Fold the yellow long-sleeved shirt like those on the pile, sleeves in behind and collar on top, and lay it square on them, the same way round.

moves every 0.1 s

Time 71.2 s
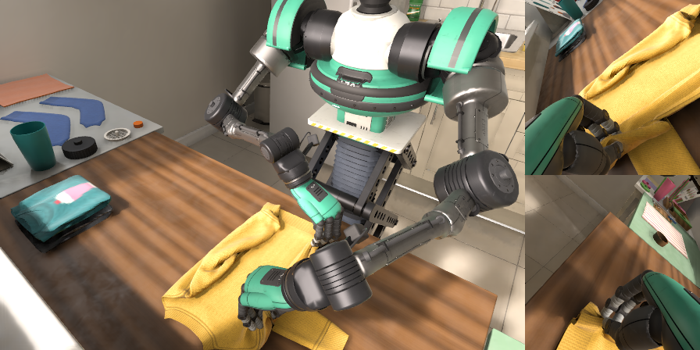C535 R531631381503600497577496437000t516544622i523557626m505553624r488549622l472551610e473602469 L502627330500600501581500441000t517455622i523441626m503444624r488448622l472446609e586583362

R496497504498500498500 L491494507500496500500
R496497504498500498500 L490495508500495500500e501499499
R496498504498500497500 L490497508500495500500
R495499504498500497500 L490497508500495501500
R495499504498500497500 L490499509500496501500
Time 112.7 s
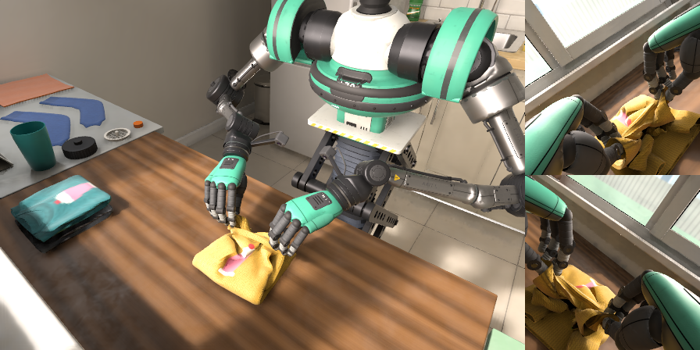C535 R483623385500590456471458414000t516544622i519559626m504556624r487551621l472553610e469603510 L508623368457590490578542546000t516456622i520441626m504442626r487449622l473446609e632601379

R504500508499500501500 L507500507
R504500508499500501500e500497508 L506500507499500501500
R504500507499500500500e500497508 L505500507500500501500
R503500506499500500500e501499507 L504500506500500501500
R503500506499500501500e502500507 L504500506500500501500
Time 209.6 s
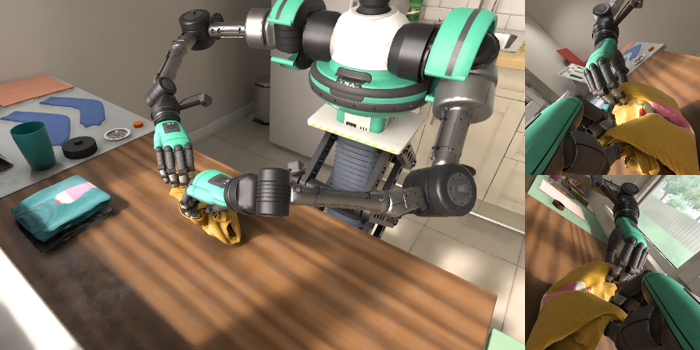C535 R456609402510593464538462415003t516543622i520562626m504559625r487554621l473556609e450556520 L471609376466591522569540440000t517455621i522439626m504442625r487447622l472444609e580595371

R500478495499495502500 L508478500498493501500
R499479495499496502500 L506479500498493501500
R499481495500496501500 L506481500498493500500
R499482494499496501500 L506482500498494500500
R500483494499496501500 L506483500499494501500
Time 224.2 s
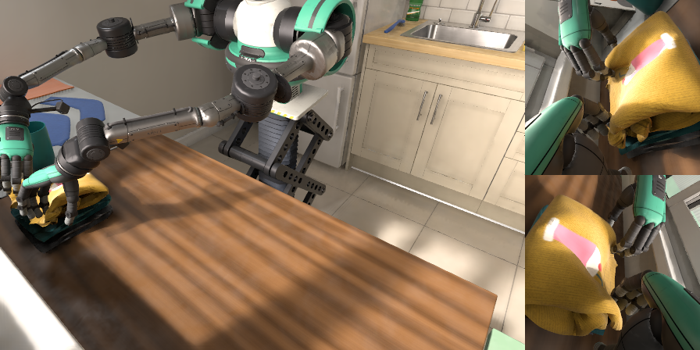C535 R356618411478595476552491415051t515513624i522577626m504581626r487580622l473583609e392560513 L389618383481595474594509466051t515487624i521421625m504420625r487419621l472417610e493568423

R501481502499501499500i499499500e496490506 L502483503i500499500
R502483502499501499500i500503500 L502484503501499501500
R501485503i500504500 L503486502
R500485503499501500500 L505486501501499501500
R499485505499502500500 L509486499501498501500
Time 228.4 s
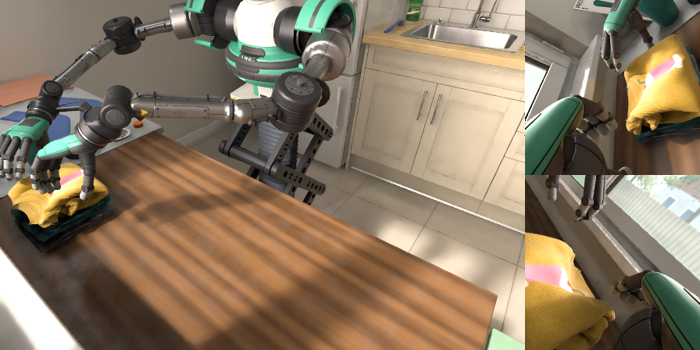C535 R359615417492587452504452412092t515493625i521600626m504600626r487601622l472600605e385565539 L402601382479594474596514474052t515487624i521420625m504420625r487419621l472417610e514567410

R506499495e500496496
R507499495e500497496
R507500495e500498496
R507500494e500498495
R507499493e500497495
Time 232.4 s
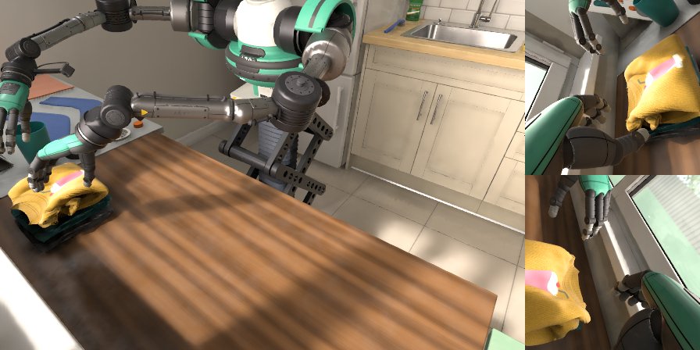C535 R356596421485595472522476405083t515497625i521596626m504596625r487597622l472597606e385547535 L402601382479594474596514474052t566450612i524380615m504386626r486398622l470408607e514567410

Lt495434455i503472482m501456481r496452477l491471483
Lt484458470i501489491r498472484l493476481
Lt487482487i501495494m500491491r499490492l496487488
Lt495495497i501496495m500493492r499494493
R501499501 L500500501500499501500t498498499m500495494l499498498
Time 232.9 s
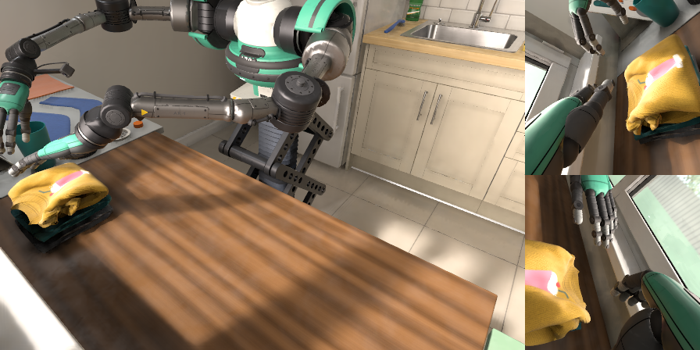C535 R356596421485595472522476405083t515497625i521596626m504596625r487597622l472597606e385547535 L402601382479594474596514474029t557396574i527358598m504348603r482358600l460378586e514567410

R502495507501500499500 L498504505504498503500t498499500
R504491514503501499500 L496508509507497505500t501501500r500499499
R505489517503501499500e499488513 L493510512508497507500
R505490518503501499500e500489516 L492510514509498507500t499500500
R504490517503501498500e500492514 L491511515508498507500t499499500r500499500
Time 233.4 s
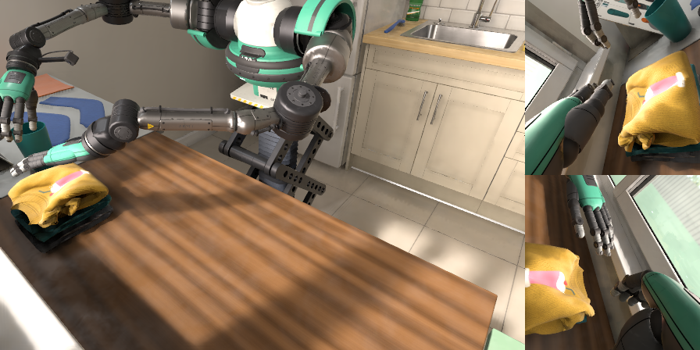C535 R358592429486596477520479404083t515498625i521596626m504596625r487597622l472597606e384543541 L398606388470594485594527481030t556396574i527357597m504347602r482356597l460377585e515573411

R504490517503500498500 L490512516507498507500
R505490517503500498500 L489513518508498507500
R505489517503501498500 L487513521508498508500
R505489517504501499500 L485514524507498509500
R504490517504501499500 L484514524507498509500
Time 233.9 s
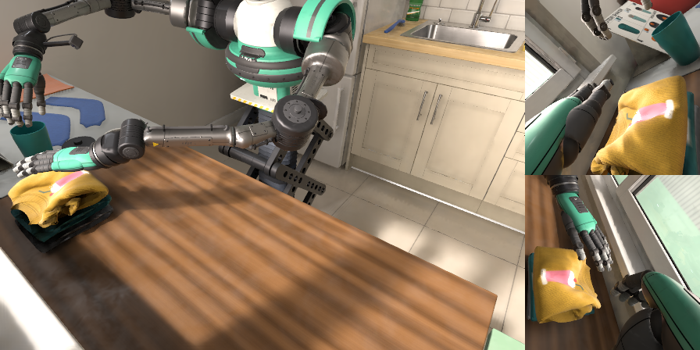C535 R361586438488598482518485403083t515498625i521596626m504596625r487597622l472597606e385540549 L390614400457590497590543490029t556396574i527357597m504347602r482355597l460377585e514582415

R504490516503501498500 L484514524506498509500
R504490516503501498500 L486515521505498508500
R505490517503501498500 L490515517504498505500
R505490516503501498500 L493514511502499503500
R502493510 L497513506501500502500
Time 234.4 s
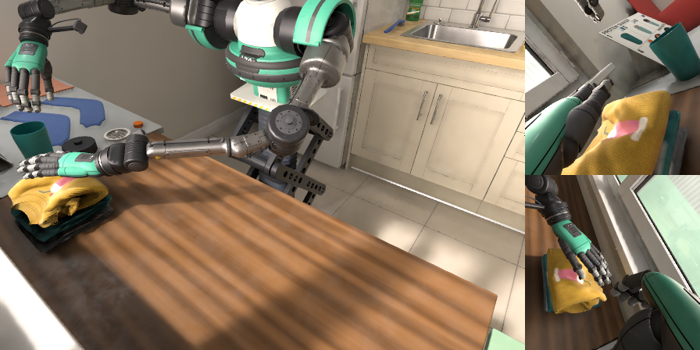C535 R363581447491599487516489402083t515498625i521596626m504596625r487597622l472597606e386539556 L384622409448585502585552496029t556396574i527357597m504347602r482355597l460377585e511589421

L500513501
L500513499
L500513500
L500513500
L500512500
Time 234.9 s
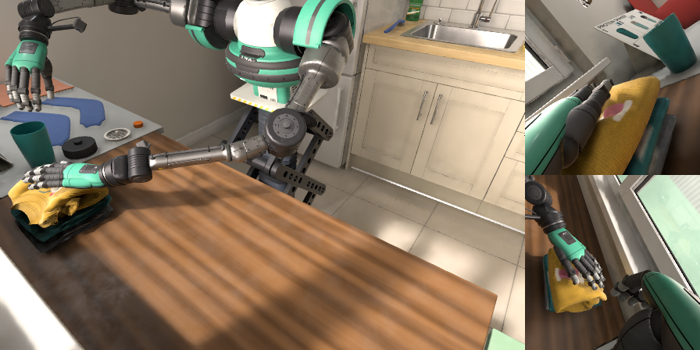C535 R363581448492599488516489402083t515498625i521596626m504596625r487597622l472597606e386539556 L384629409447585503585553496029t556396574i527357597m504347602r482355597l460377585e510592424

L500512500
L500512500
L500512500
L500511501
L501507501t501501500
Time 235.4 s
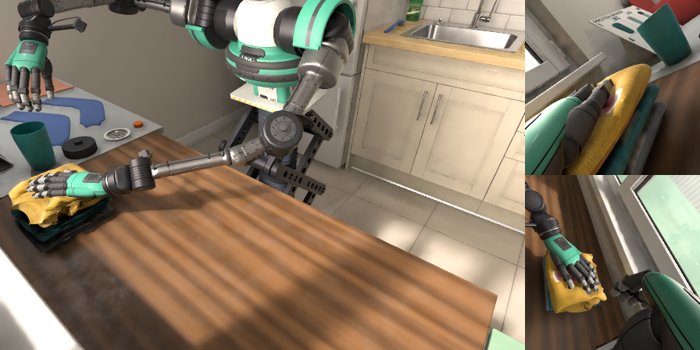C535 R363581448492599488516489402083t515498625i521596626m504596625r487597622l472597606e386539556 L384635409447585503585553496029t555396574i527357597m504347602r482355597l460377585e509595427

hold
Lt500501501
Lt500500501
hold
hold
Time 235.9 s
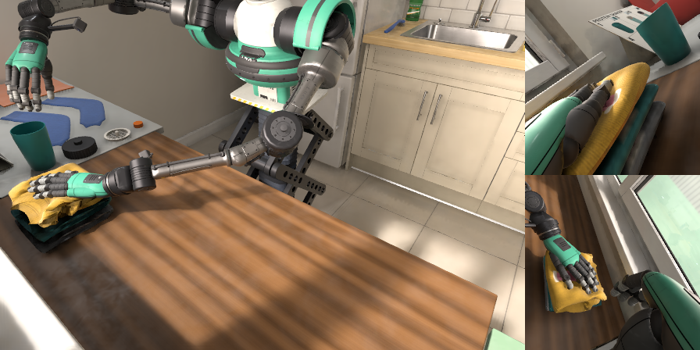C535 R363581448491599488516489402083t515498625i521596626m504596625r487597622l472597606e386539556 L384635409447585503585553496030t556396575i527357597m504347602r482355597l460377585e509595427

hold
Lt501500500
hold
Lt502501500
Lt500500501
Lt501500500
Lt499500500
hold
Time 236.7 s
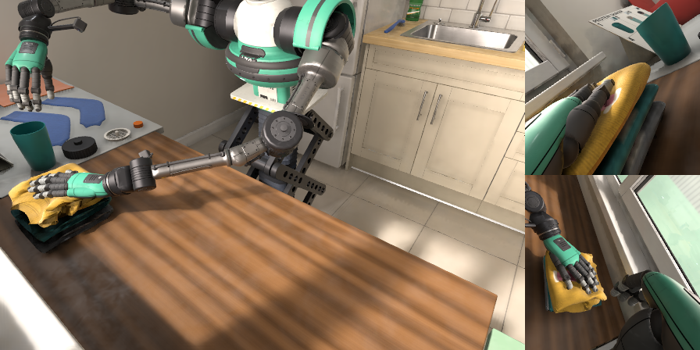C535 R363581448491599488516489402083t515498625i521596626m504596625r487597622l472597606e386539556 L384635409447585503585553496030t557397574i527357597m504347602r482355597l460377585e509595427

Lt497499500
Lt498499500
Lt497499500
Lt500501500
hold
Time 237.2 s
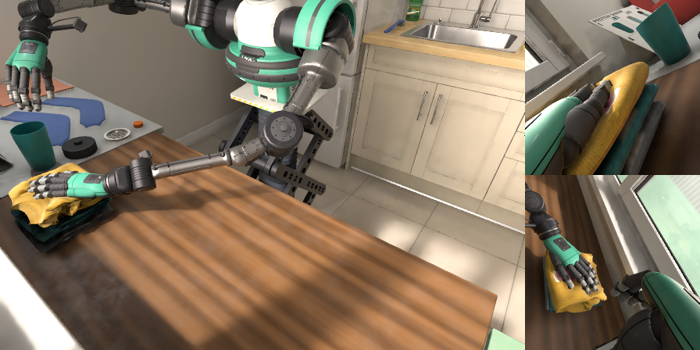C535 R363581448491599488516489402083t515498625i521596626m504596625r487597622l472597606e386539556 L384635409447585503585553496029t554396574i527357597m504347602r482355597l460377585e509595427

hold
hold
Lt499499500
hold
L500501500500500499500e500496497
L501502500500500497500t501500501
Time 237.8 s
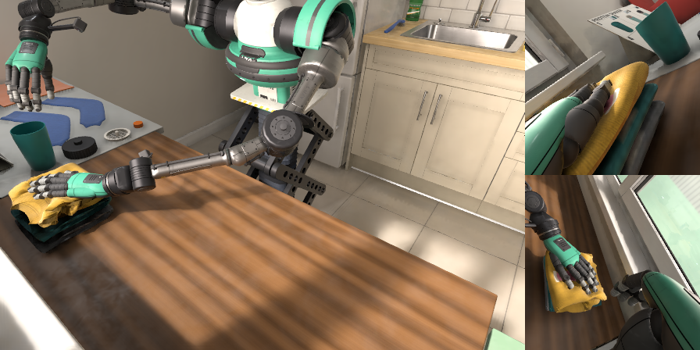C535 R363581448491599488516489402083t515498625i521596626m504596625r487597622l472597606e386539556 L384635409448586502585552496029t554396574i527357597m504347602r482355597l460377585e509594426

L501502499500500496500t502501501
L501502500500500496500
L501503501499500495500
L501503500499500495500
L501503500500500497500
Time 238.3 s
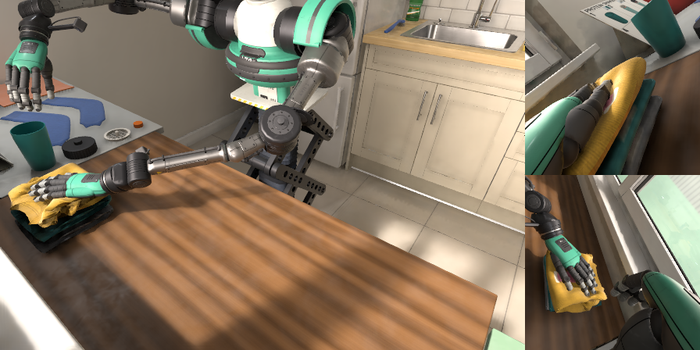C535 R363581448491599488516489402083t515498625i521596626m504596625r487597622l472597606e386539556 L385636409455589501589545496030t556396574i527356596m504347601r482355597l460377585e508591424

hold
hold
L500493500m500500501
L500483500i499500501
L500478500
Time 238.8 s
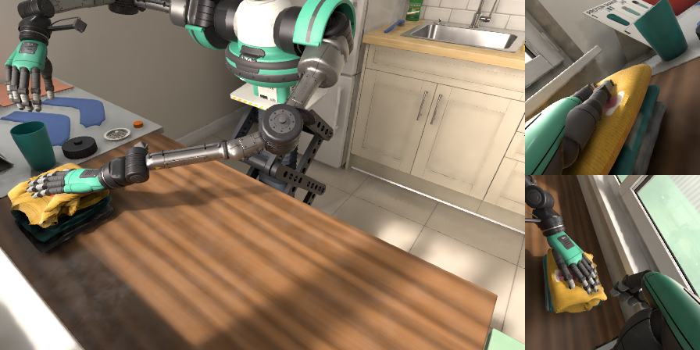C535 R363581447492599488516489402083t515498625i521596626m504596625r487597622l472597606e386539556 L385632409456590502590544496030t556396575i527356597m504346602r482355597l460377585e509590423

L500477500
L500478501i500499499
L500479500i501499498
L500480500
L500481500e501490493
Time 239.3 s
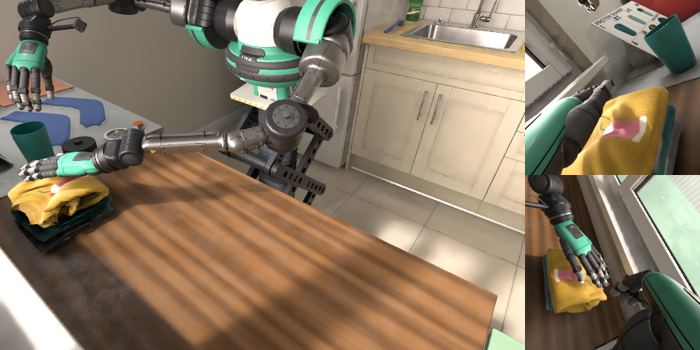C535 R363581448492599488516489402083t515498625i521596626m504596625r487597622l472597606e386539556 L385621409456590502590544496030t556396575i527357598m504346602r482355597l460377585e510586419

R501500500 L502481500500500499500i500499498
L505483499
L509483498499500498500
L514483497499499497500
L518483495499498497500i500498497
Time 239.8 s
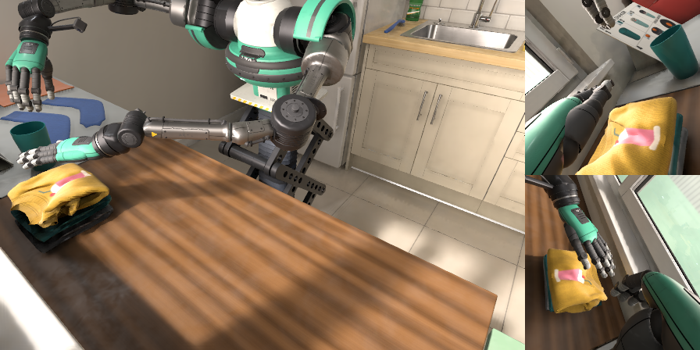C535 R363581448492599488516489402083t515498625i521596626m504596625r487597622l472597606e386539556 L390611408459591500591541497029t556396575i526359600m504346602r482355597l460377585e514581415

L522483494499499496500
L526484494498499495500
L529485493498498494500
L532485492498498494500
L535485491498498493500
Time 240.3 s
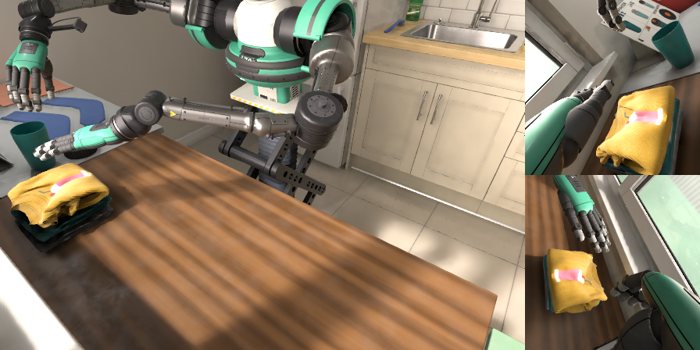C535 R363581447492599488516489402083t515498625i521596626m504596625r487597622l472597606e386539556 L406603404468595495595532498029t556396575i526359600m504346602r482355597l460377585e526577409

L538486491498497492500e527485490
L539487490497497492500e528484491
L541488489497498492500
L540490490498498491500
L525493494
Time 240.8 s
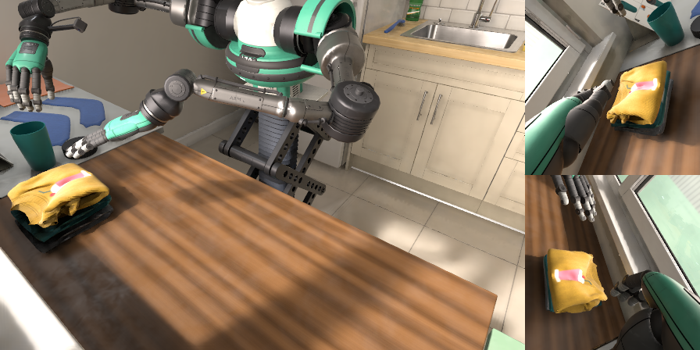C535 R363581447492599488516489402083t515498625i521596626m504596625r487597622l472597606e386539556 L427597398482598489598519502029t556396575i526359600m504346602r482355597l460377585e541570404

L509497498
L501500500
L499500500500500499500
hold
R501499501t500498500i500502500m500502501r500501500l500502500 L502499500
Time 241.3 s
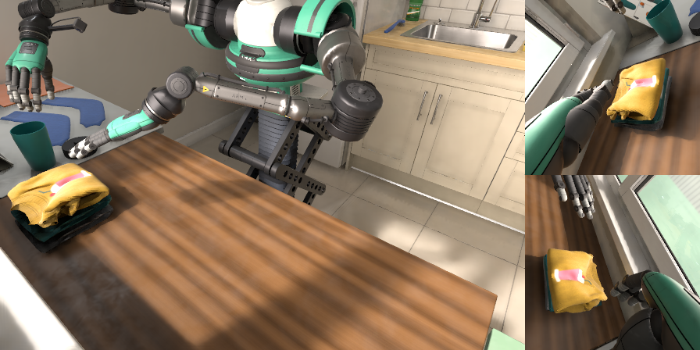C535 R363581447492599488516489402083t515498625i521596626m504596625r487597622l472597606e386539556 L428596398483598489598517502029t556396575i526359600m504346602r482355597l460377585e543569404

R507499505501501500500 L510496502501499499500
R514498509501502499500t500497500i500503500m500503500r500503500l500502499 L518493503501497498500
R517498511501503499500e504497514 L522492504501496498500
R517499512501503498500t500497500i500503500m500503500r500503500l500502499 L523492504502496498500
R516499511501503498500m500502500l500502499 L522492503502497498500
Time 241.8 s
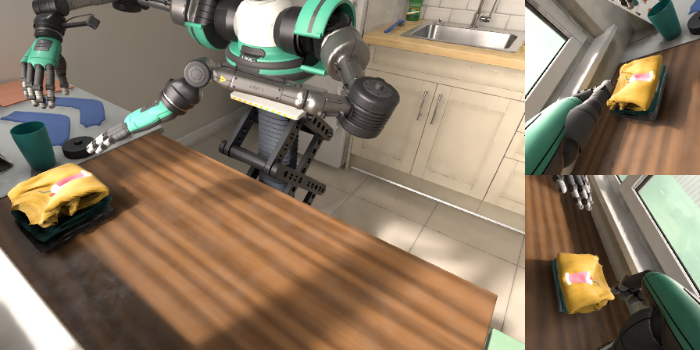C535 R371581453493599490511490401093t515493624i521601625m504601626r487601622l472600604e387538562 L439593400486599490599515508029t556396575i526359600m504346602r482355597l460377585e550568404

R516499510501503498500t500498500i500503500m500503500r500503500l500503499 L522492503502497497500
R516499511501503498500 L522493504502496497500
R516499511501503499500t500497499i500502499m500503500r500503500l500502499 L522492504502496497500
R516498511501503499500 L522492503502497498500
R517498511501502498500i500502500m500502500r500502500l500501499 L522492503502497498500
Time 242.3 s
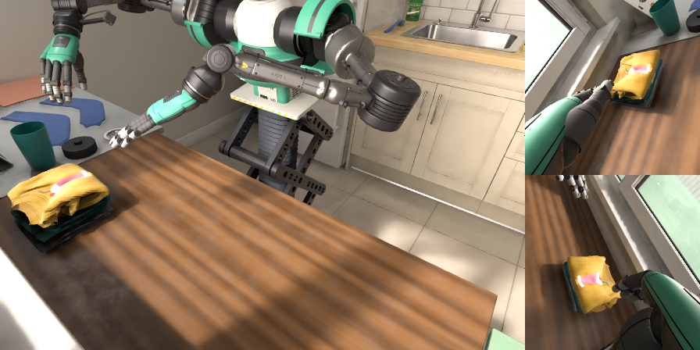C535 R380580459495600492505492400096t515490624i521603625m504604626r487605622l472603603e389540569 L451589402491599493598510515029t556396575i526359600m504346602r482355597l460377585e560565405

R517499511501502498500t500498500i500503500m500502500r500502500l500501499 L522492503502496497500
R515499510501503498500 L521492503502496498500
R509499506 L513496502
R503499502 L504499501501500499500
hold
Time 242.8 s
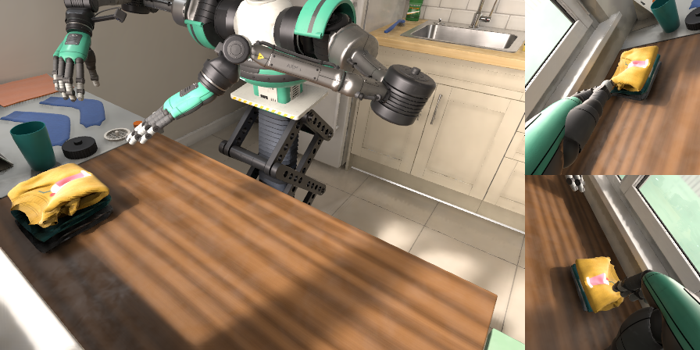C535 R385580462497600493502493400096t515488623i521604625m504606626r487607622l472604602e390542573 L458586403493600495598507519029t556396575i526359600m504346602r482355597l460377585e566562406

hold
hold
hold
Lt503501500i500499498
Lt518519511i499507507m500507506r501503503
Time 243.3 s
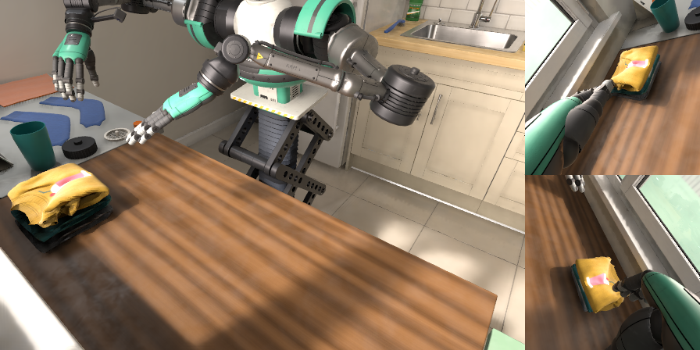C535 R385580462497600493502493400096t515488623i521604625m504606626r487607622l472604602e390542573 L458586403494600495598507519029t558398575i526360602m504347603r482355597l460377585e566562406

Lt521547530i497519516m500517514r502509509l502503504
Lt499575543i496529519m500530518r504522517l506508510
Lt456588538i497521512m500537515r504526517l510515515
Lt445569520i498515507m500528508r503521512l509515513
Lr501516507l505509507
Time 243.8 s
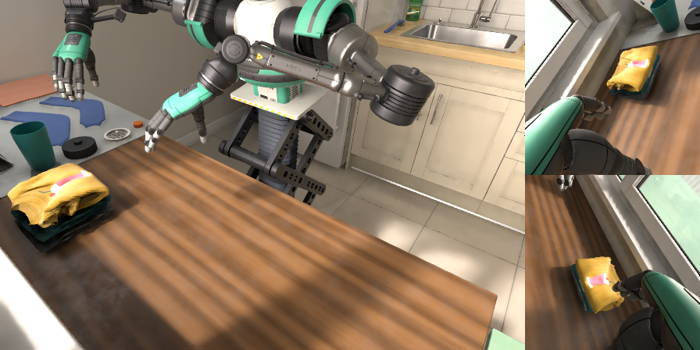C535 R385580462497600493502493400096t515488623i521604625m504606626r487607622l472604602e390542573 L458587403494600495598507519095t529502626i522392623m504391625r487385619l470393600e566562406

Lt483518497r501510504
Lt491507498l501501501
Lt493503499
hold
hold
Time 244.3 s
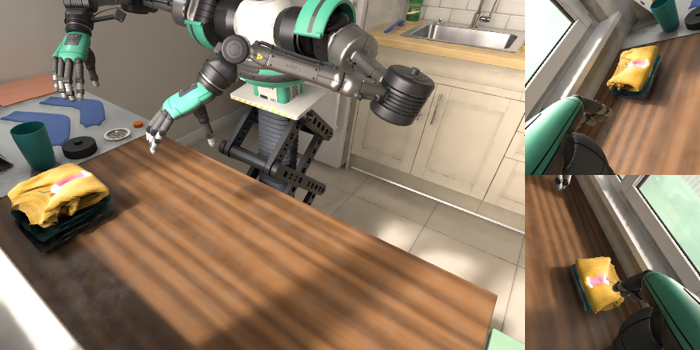C535 R385580462497600493502493400096t515488623i521604625m504606626r487607622l472604602e390542573 L458587403494600495598507519096t515512623i521394624m504393625r488393622l472396602e566562406

hold
hold
hold
hold
hold
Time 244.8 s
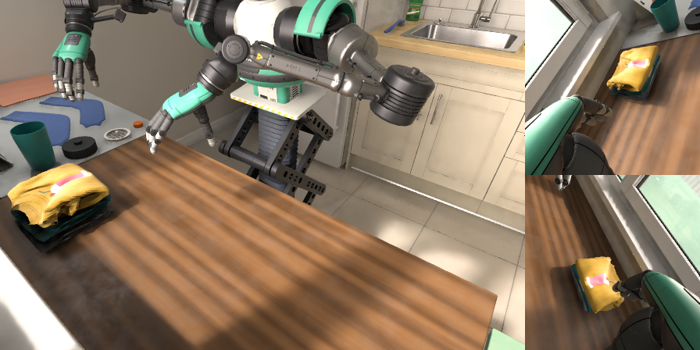C535 R385580462497600493502493400096t515488623i521604625m504606626r487607622l472604602e390542573 L458587403494600495598507519096t515512623i521394624m504393625r488393622l472396602e566562406

hold
hold
hold
hold
hold
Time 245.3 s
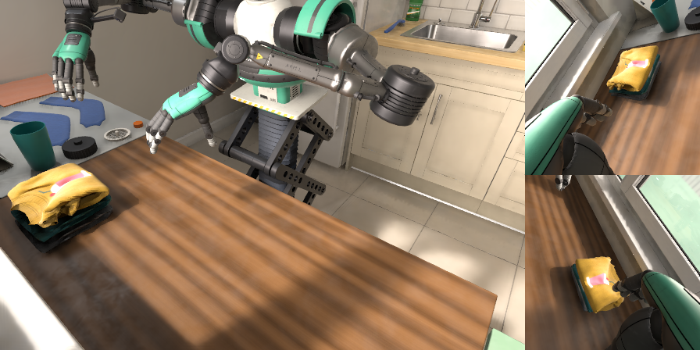C535 R385580462497600493502493400096t515488623i521604625m504606626r487607622l472604602e390542573 L458587403494600495598507519096t515512623i521394624m504393625r488393622l472396602e566562406

done
